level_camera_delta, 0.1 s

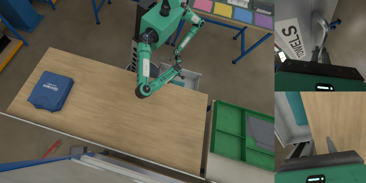R 393 1182 599, 0 100 0, -28 0 -96, 40. L 633 1440 889, 32 57 -75, 19 74 65, 12. Base. Camera 2123, 7 93 37, 100 -8 0

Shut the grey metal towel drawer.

R500500500 L492502474500501501488 B500500500
